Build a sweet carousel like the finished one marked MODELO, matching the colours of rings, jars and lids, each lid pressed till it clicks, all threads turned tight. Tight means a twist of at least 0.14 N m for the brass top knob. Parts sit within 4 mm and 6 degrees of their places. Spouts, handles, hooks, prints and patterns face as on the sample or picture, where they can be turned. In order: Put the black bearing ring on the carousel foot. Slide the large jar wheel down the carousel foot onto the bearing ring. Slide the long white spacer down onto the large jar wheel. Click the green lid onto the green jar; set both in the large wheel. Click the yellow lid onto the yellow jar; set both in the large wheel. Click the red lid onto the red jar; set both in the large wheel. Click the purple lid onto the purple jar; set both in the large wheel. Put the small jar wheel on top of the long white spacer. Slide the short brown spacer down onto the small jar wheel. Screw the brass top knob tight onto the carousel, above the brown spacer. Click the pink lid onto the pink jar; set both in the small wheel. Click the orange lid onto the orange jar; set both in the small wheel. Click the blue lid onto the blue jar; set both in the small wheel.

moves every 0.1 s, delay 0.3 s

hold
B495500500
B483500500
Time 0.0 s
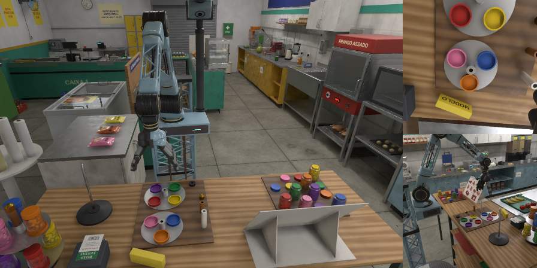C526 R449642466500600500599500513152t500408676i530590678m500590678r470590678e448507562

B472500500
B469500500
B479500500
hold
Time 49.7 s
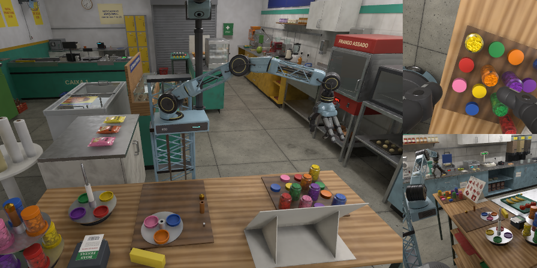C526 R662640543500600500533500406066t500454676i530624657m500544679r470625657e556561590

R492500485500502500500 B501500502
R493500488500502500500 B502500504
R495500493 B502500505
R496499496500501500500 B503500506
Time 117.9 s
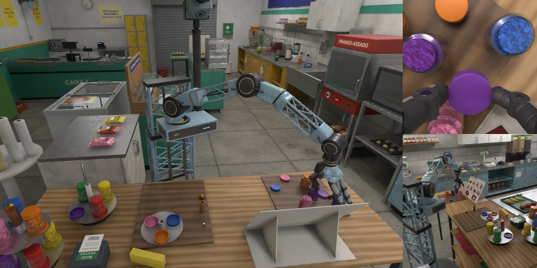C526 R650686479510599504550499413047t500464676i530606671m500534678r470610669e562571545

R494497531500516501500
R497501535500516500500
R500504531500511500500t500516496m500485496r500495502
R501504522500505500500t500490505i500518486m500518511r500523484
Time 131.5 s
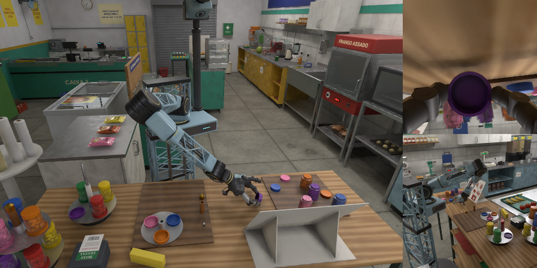C526 R571712492578563499512488599049t500463676i530598675m500535678r470597675e440582486

R500502500
R500503500
R500500500
hold
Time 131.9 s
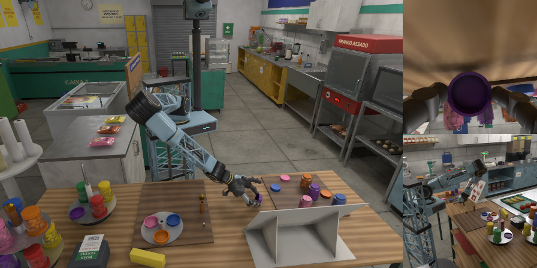C526 R571713492578563499512488599049t500463676i530598675m500535678r470597675e441583486

hold
Ri500499500
hold
hold
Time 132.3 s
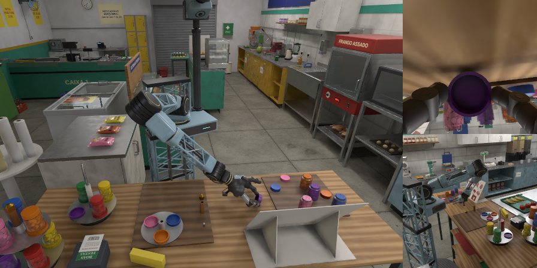C526 R571713492578563499512488599048t500463676i530598675m500535678r470597675e441583486

R499500501
R498501501
R497501501
R497501500
R497502500t500506499i500499501r500499501
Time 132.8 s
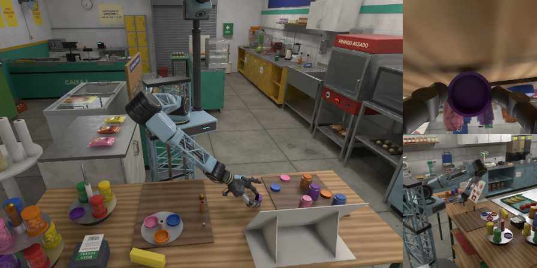C526 R571713492578563498512488599048t500463676i530597675m500535678r470597675e441583486

R497502500
R497502500
R498501500
R498501500
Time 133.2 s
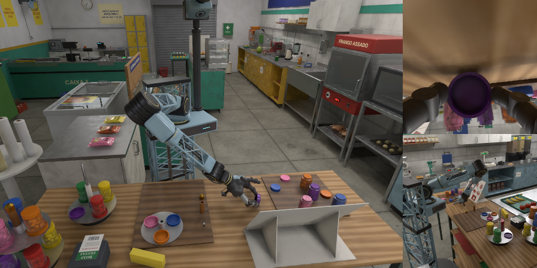C526 R570714493578563499512488599048t500463676i530597675m500535678r470597675e440584486

hold
R499501500
hold
hold
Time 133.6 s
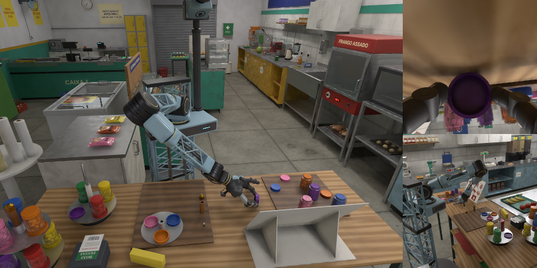C526 R569714493578563499512488599048t500463676i530596676m500535678r470597676e438584486

Rt500504499m500493499r500500499
R500499500t500501500m500498500r500500499
Rt500499500m500501500r500501500
Rr500501500
Rt500499500m500501500
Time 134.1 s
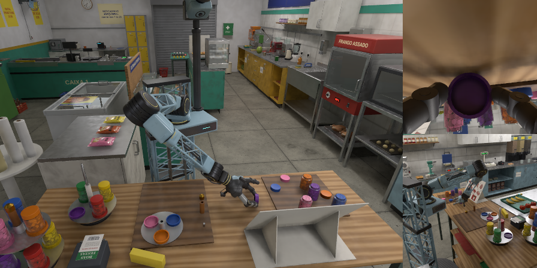C526 R568714493578563499512488599049t500463676i530596676m500535678r470596676e438584486

R501500500500500501500t500499500
R501500500501500506500t500497500m500503500
R502499500501499512500t500496500
R504498500501498517500t500497500i500502499r500502499
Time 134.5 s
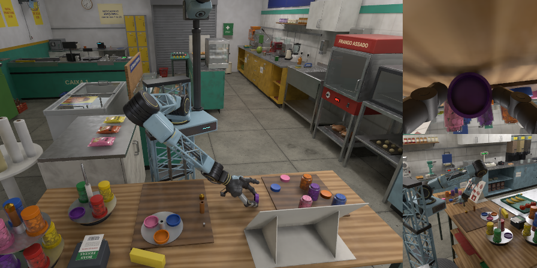C526 R568714493578563499512488599052t500461676i530596676m500537678r470597676e439583486

R504498500500498519500i500515492r500514492
R504497500500498520500i500518489r500517490
R504497500500498519500i500516490r500516490
R505498500500498519500i500514490r500515489
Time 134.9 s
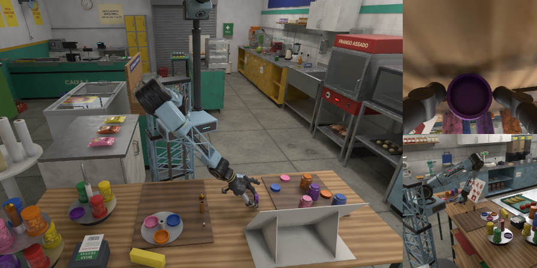C526 R569714493564577501512489599057t500458676i530599674m500539678r470600674e458566491

R504498499499499519500i500512491r500512491
R506498499499499519500i500509493r500509493
R506498500499499520500r500505496e557481530
R506498500499499521500i500502498e553489527
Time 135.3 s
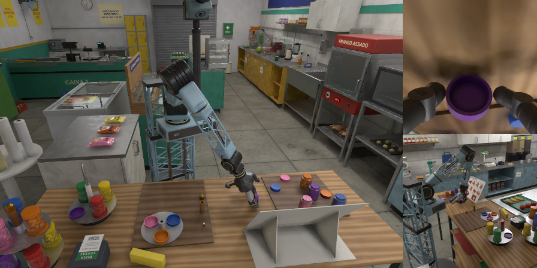C526 R570713492543590502512492599058t500458676i530620661m500539678r470620661e482551501

R506499499499499525500e552496523
R507499499499499527500e554505521
R507500499499499529500i500503497e556513519
R507500500499500527500
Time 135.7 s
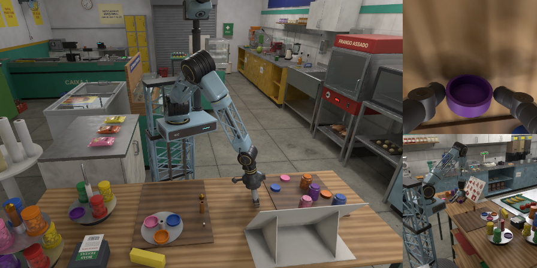C526 R572712492517599502512496599058t500458676i530623659m500539678r470624657e502547511

R505500501500500523500
R503500500500500517500
hold
R500500500500500503500
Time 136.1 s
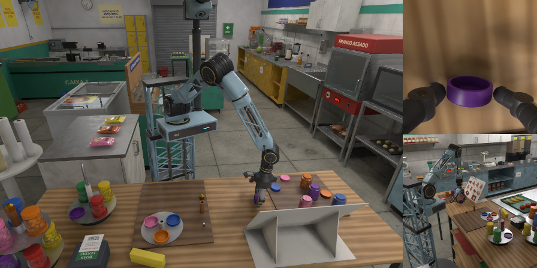C526 R574712492485599502512500599058t500458676i530622659m500539678r470624657e518550516

hold
hold
hold
R500500500
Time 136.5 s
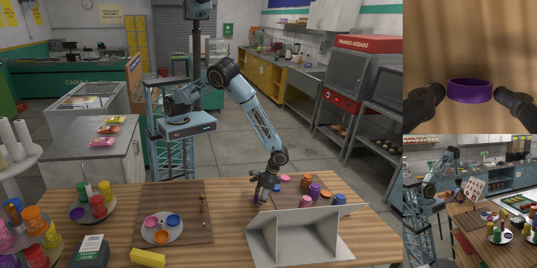C526 R574712492474597503512500599058t500458676i530622659m500539678r470624657e525555518

hold
R500501499
hold
hold
hold
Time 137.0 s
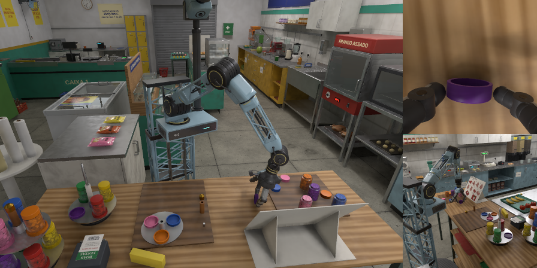C526 R574712492474597503512500599058t500458676i530622659m500539678r470624657e525555518

R499500500t500503500i500502498m500497500
R499501500t500505500m500495500
Rm500495500
Rt500505500i500503497m500495500
Rt500501499m500497499
Rt500504499i500501499m500492498r500498502
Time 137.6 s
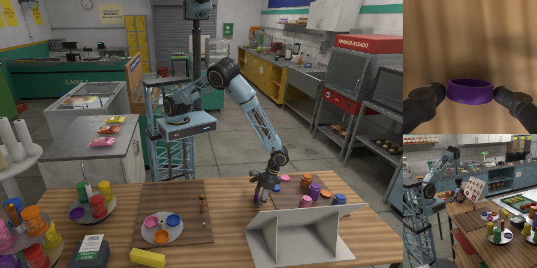C526 R574713492474597503512500599054t500460676i530622660m500537678r470624657e525555517

Rt500506498i500497503m500488497r500493506
R499500500500500499500t500507499i500493505r500491508
R497499501499500494500t500507499i500492506r500491507
R494497501499500488500t500507499i500492506r500491506
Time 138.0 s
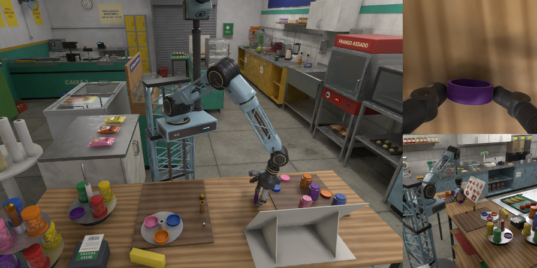C526 R574713492474597503512500599051t500461676i530621661m500536678r470624657e525555517

R491496501498500482500i500492505r500493505
R490497500498500479500i500492505r500497502
R490498501498500477500
R490499501498500477500i500494503
